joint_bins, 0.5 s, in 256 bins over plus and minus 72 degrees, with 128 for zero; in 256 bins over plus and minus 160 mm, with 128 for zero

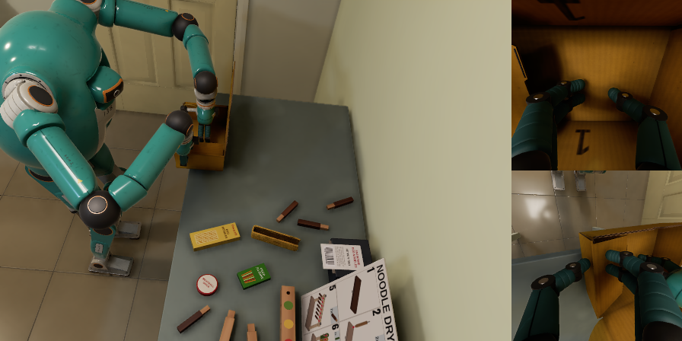R joints 59 58 -42 118 87 -83 -26, 403 -124 926, 0 38 -93, -1 93 38, 21, tips 0 -18 143, 12 20 146, -12 20 146. L joints 82 31 -68 91 76 -91 -17, 451 13 869, 1 0 -100, 3 100 0, 32, tips 0 25 144, 12 -24 145, -12 -24 146. Torso joints 473. Base. Camera 556 -1010 1956, 5 63 -77, 99 3 10

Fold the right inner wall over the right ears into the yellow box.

129 127 127 128 127 127 129 40 128 128 128 128 128 128 128 128 128 128 128 128 127 128 128 128 71 128 129 129 128 128 128 128 128 128 128 128 128 128
